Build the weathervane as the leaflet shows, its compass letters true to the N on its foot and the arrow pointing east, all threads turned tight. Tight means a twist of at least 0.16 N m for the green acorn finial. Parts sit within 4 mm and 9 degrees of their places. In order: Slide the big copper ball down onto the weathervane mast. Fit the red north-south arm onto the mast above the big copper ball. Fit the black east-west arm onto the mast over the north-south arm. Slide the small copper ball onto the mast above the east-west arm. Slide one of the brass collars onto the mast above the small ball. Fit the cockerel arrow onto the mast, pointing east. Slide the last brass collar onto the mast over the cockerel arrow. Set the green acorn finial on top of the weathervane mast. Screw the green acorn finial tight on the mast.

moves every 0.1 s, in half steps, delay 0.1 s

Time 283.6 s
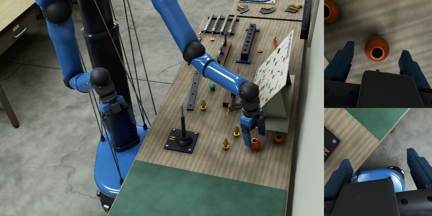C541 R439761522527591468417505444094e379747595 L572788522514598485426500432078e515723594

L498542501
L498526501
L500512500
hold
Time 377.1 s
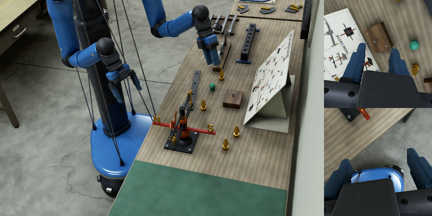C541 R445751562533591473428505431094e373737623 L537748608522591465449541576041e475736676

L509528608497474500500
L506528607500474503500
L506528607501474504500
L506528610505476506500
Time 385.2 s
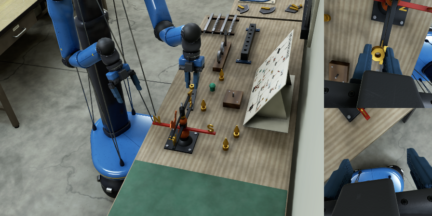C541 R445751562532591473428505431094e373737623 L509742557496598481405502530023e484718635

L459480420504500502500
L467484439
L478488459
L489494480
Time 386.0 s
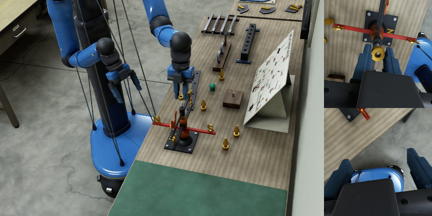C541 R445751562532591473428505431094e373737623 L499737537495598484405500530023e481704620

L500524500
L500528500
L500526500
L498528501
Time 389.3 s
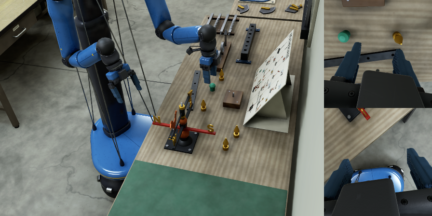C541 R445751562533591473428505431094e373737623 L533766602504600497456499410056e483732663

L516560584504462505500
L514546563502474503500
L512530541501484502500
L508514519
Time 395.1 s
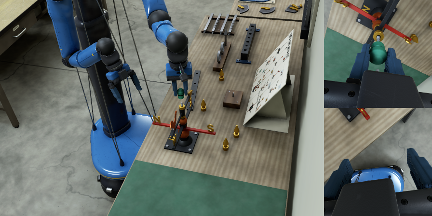C541 R445751562532591473428505431094e373737623 L499731537500600500600500502029e481693612

hold
L498516501
L500534503
L500536503
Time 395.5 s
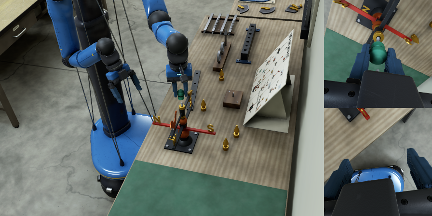C541 R445751562533591473428505431094e373737623 L499734537500600501600500502029e481693612

L502526499497500500500
L500522500
L498518501
L498510501
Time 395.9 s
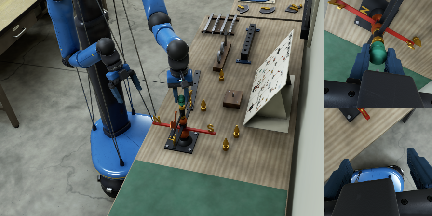C541 R445751562532591473428505431094e373737623 L499740537500600500600500502029e480696614

hold
hold
L500502503500550500500
L498502501500600500500
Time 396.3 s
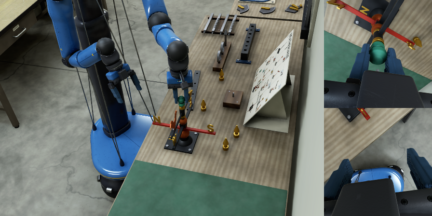C541 R445751562533591473428505431094e373737623 L499741537500600499600500497029e480696614

L498502501502618499500
L500502500502620499500
L500502500500620500500
L500502500500620500500
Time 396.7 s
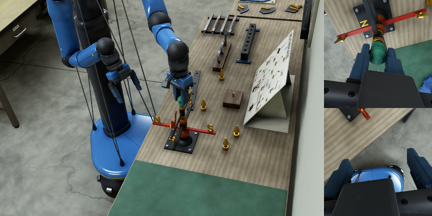C541 R445751562533591473428505431094e373737623 L499741537500600500562500421029e480695614

L500502500500620500500
L498502501500618500500
L498502501500618500500
L498502501500620500500
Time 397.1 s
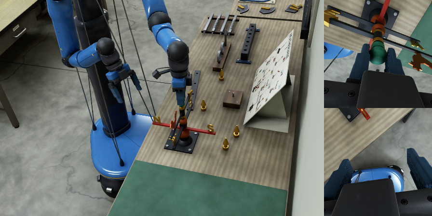C541 R445751562533591473428505431094e373737624 L499741537499600500477500403029e480695613

L498502501500620500500
L498502501500620500500
L498502501500620500500
L498502501500618500500
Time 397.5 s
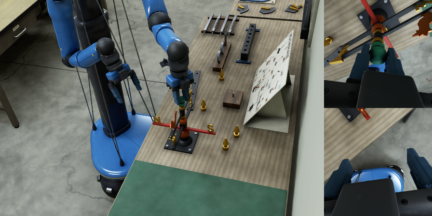C541 R445751562533591473428505431094e373737623 L499741537500600500409500458029e480695613

L498502501500618500500
L498502501500620500500
L498502501500620500500
L498502501500620500500
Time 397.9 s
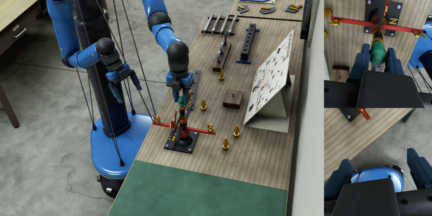C541 R445751562533591473428505431094e373737623 L499741537500600501411500545029e480695613

L498502501500618500500
L498502501500618500500
L498502501500618500500
L498502501500618500500
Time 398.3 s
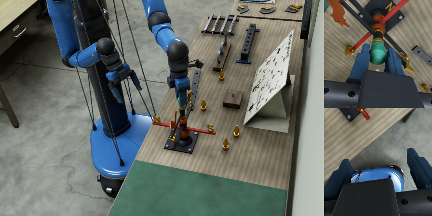C541 R445751562533591473428505431094e373737623 L499741537500600500479500598029e480695613

L498502501500620500500
L498502501500620500500
L498502501500620500500
L498502501500610500500
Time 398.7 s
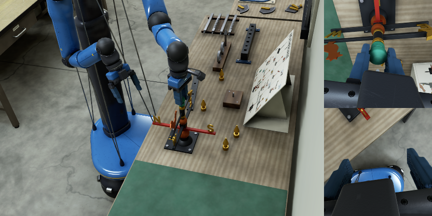C541 R445751562533591473428505431094e373737623 L499741537500600500564500577029e480695613

L500502503500568500500
L500502503500524500500
hold
L498502501500500500500
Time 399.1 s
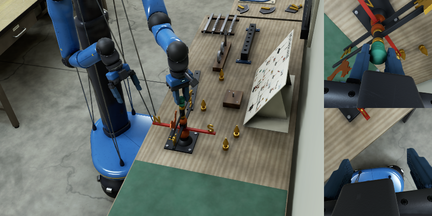C541 R445751562533591473428505431094e373737623 L499741537500600500590500544029e480696614

L498502501500500500513
hold
hold
hold
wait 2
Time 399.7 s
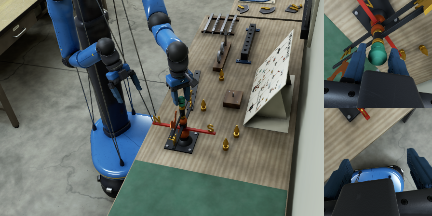C541 R445751562533591473428505431094e373737623 L499741537500600500590500544042e480696614

L501498502500490500500
L500500500500450500500
L500500500500406500500
L500498500500386500500
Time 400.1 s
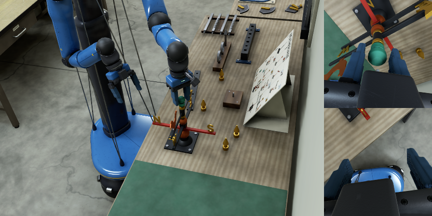C541 R445751562533591473428505431094e373737623 L499741537500600500582500558042e480696614

L500498500500382500500
L500500500500380500500
L500500500500382500500
L500500500500382500500
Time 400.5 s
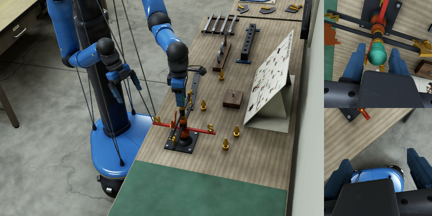C541 R445751562533591473428505431094e373737623 L499741537500600500507500600042e480696614

L500500500500380500500
L498500501500380500500
L498498501500382500500
L498498501500382500500
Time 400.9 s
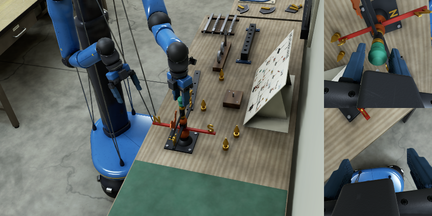C541 R445751562533591473428505431094e373737623 L499741537500600500426500568042e480695613

L500500500500382500500
L500500500500380500500
L500500500500382500500
L500500500500382500500
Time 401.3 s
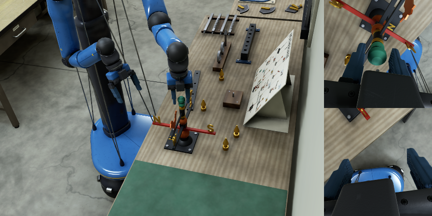C541 R445751562533591473428505431094e373737623 L499741537500600501401500484042e480695613

L500500500500382500500
L500498500498380501500
L500498500498380501500
L500500503500382500500
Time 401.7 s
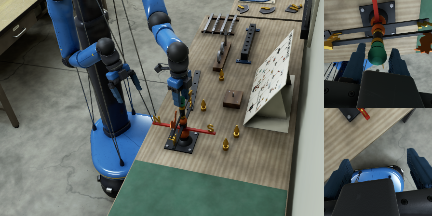C541 R445751562533591473428505431094e373737623 L499741537500600500451500413042e480695613

L500500500500382500500
L500500500500382500500
L500498500500390500460
L500498500500432500460
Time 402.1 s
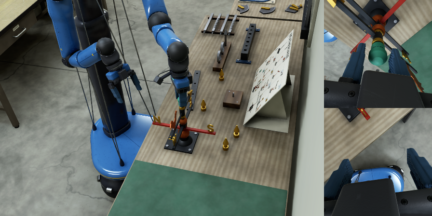C541 R445751562533591473428505431094e373737623 L499741537500600500537500407042e480696614

L500500500500476500460
L500500500500496500465
hold
hold
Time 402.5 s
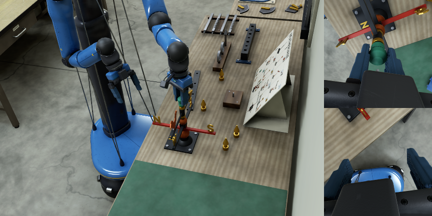C541 R445751562533591473428505431094e373737623 L499741537500600500564500423029e480696614

L498500501500508500500
L498500501500550500500
L498500501500596500500
L498500501500616500500
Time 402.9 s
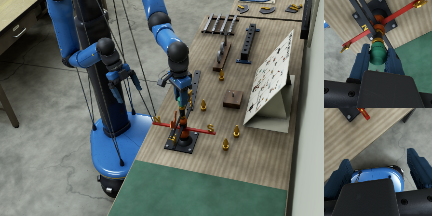C541 R445751562532591473428505431094e373737623 L499741537500600500542500409029e480696614

L498500501500618500500
L498500501500618500500
L498500501500618500500
L498500501500618500500
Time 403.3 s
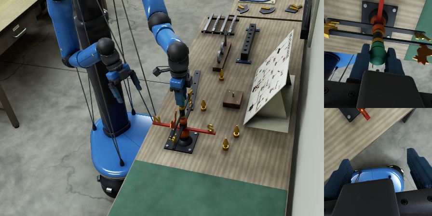C541 R445751562532591473428505431094e373737623 L499741537500600500455500411029e480696614

L498500501500620500500
L498500501500618500500
L498500501500618500500
L498500501500620500500
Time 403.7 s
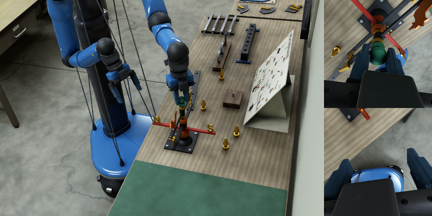C541 R445751562532591473428505431094e373737623 L499741537500600500402500479029e480695613

L498500501500620500500
L498500501500618500500
L498500501500618500500
L498500501500620500500
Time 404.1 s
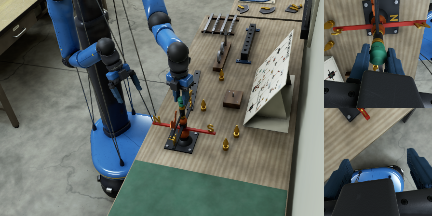C541 R445751562532591473428505431094e373737623 L499741537500600501423500563029e480695613

L498500501500620500500
L498500501500618500500
L498500501500618500500
L498500501500618500500
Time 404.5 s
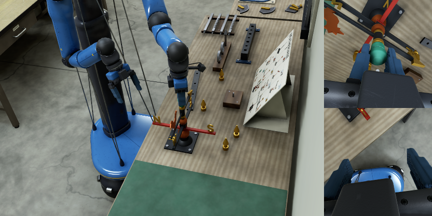C541 R445751562532591473428505431094e373737623 L499742537500600500501500600029e480695614

L498500501500620500500
L498500501500620500500
L498500501500610500500
L498500501500568500500
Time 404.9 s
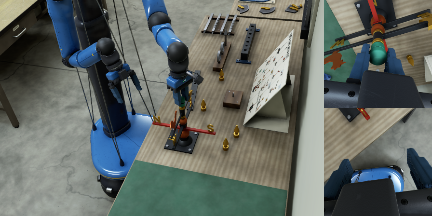C541 R445751562532591473428505431094e373737623 L499742537500600500579500561029e480696614

L498500501500524500500
hold
L498500501500500500500
L498500501500500500513
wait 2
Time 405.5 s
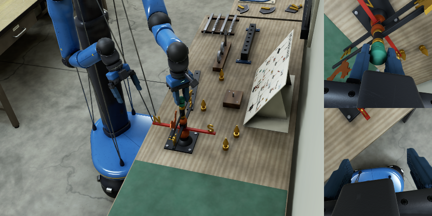C541 R445751562532591473428505431094e373737623 L499742537500600500590500544029e480696614

hold
hold
hold
L500498500500492500500
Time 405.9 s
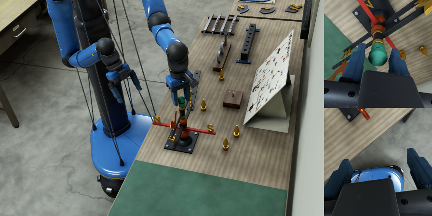C541 R445751562533591473428505431094e373737623 L499742537500600500590500544042e480696614

L500498500500450500500
L500500500500404500500
L500500500500386500500
L500498500500382500500
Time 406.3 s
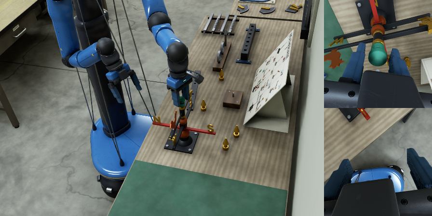C541 R445751562533591473428505431094e373737623 L499742537500600500559500581042e480696614

L501498502500380500500
L501500502500382500500
L500500500500382500500
L500500500500380500500
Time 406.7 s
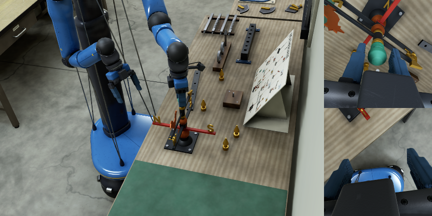C541 R445751562533591473428505431094e373737623 L499742537500600500474500597042e480696614

L500500500500380500500
L498500501500382500500
L498498501500382500500
L500498500500382500500
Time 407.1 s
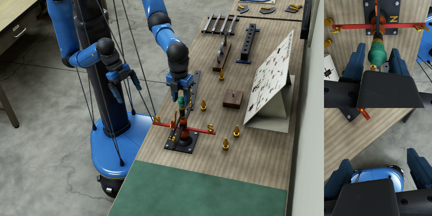C541 R445751562533591473428505431094e373737623 L499742537500600500408500540042e480696614

L500500500500382500500
L500500500500382500500
L500500500500380500500
L500498500500380500500
